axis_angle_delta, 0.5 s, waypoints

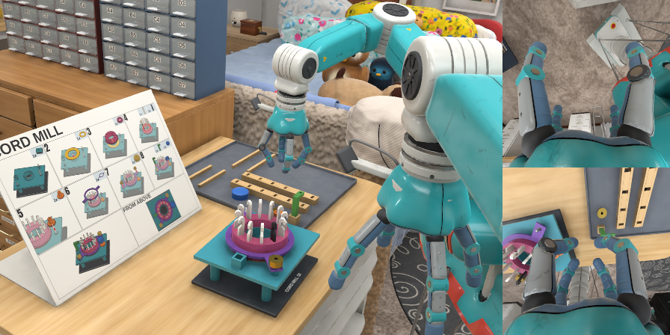R 335 -417 897, 3 -1 -100, -100 0 -3, 36, tips 0 -25 123, 25 0 123, 0 24 123, -25 0 123. L 303 160 1045, 0 0 -100, 0 -100 0, 126, tips 0 73 123, 73 0 123, 0 -73 123, -73 0 123. Base. Camera 520 581 1380, -10 -89 -44, -99 9 5

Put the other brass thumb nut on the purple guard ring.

right position: -0.8 -4.7 -9.2; rotation: 0.01 0.07 1.00 9.2; thumb: 0.0 0.0 0.0; index: 0.0 0.0 0.0; middle: 0.0 0.0 0.0; ring: 0.0 0.0 0.0
left position: 0.0 0.0 0.0; rotation: 0.51 -0.84 -0.17 0.1
base: 0.0 0.0 0.0
